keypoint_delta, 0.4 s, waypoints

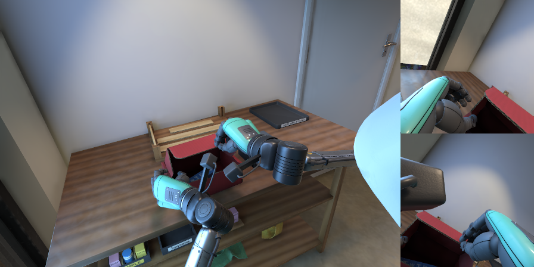R 24 310 503, -37 69 62, -27 -72 64, 0, tips 15 42 124, 22 50 126, 4 50 125, -12 51 121, -27 49 109. L -114 382 482, -4 37 93, 99 17 -2, 25, tips 15 -27 124, 21 -68 125, 4 -65 125, -12 -66 121, -27 -65 109. Base. Camera 507, -5 48 88, 100 10 0

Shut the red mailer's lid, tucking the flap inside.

R500500500t501506498i499495498m500499499r500500500l500500500 L458472496529546467524538488i500502501m500500500r500500500l500496500 B500500500
